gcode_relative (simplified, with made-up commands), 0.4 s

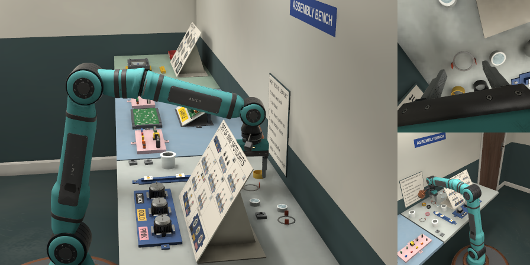R 689 -138 52, 0 0 -100, -98 19 0, 76. Base. Camera 118 -1952 858, 20 92 -33, 98 -21 -1

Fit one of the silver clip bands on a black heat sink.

G91 G1 X-0.3 Y-0.4 Z-12.8 A0.0 B0.1 C-0.5 S75.9
